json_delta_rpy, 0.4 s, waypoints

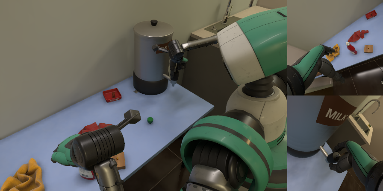R 506 -281 182, 1 0 -100, 29 -96 0, 44, tips 16 21 124, 25 77 126, 8 82 126, -10 40 66, -22 39 59. L 340 405 328, 0 0 -100, -100 0 0, 96, tips 15 12 123, 21 -106 124, 4 -106 125, -13 -107 122, -28 -104 102. Base. Camera 60 533 801, 47 -60 -65, -77 -64 3

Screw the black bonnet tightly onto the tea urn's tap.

{"right": {"position": {"x": -2.7, "y": -10.7, "z": -0.5}, "rotation": {"roll": 0.1, "pitch": 0.4, "yaw": -0.3}, "grip": 0.40, "thumb": {"thumb_x": -0.4, "thumb_y": -0.5, "thumb_z": 0.0}, "index": {"index_x": -1.2, "index_y": -2.2, "index_z": -0.2}, "middle": {"middle_x": -2.5, "middle_y": -10.0, "middle_z": -2.1}, "ring": {"ring_x": 0.0, "ring_y": 0.0, "ring_z": 0.1}, "little": {"little_x": 0.2, "little_y": 0.8, "little_z": -0.8}}, "left": {"position": {"x": -1.0, "y": 0.4, "z": 0.5}, "rotation": {"roll": 0.0, "pitch": -0.1, "yaw": 0.0}}, "base": {"forward": -0.4, "left": 0.1, "turn_left": 0.0}}
